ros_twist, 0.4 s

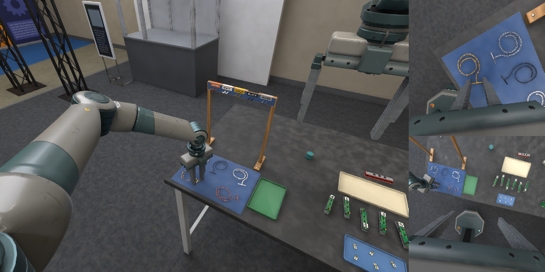R 569 -56 481, 0 0 -100, 0 -100 0, 128. L 647 323 12, 1 0 -100, 90 -43 0, 34. Camera 134 39 727, 70 34 -63, 44 -90 0

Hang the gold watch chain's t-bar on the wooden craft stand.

right_twist: {linear: {x: 0.000, y: 0.000, z: 0.000}, angular: {x: 0.00, y: 0.00, z: 0.00}}
right_gripper: {position: 0.128}
left_twist: {linear: {x: 0.000, y: 0.001, z: 0.028}, angular: {x: 0.00, y: 0.00, z: 0.00}}
left_gripper: {position: 0.031}
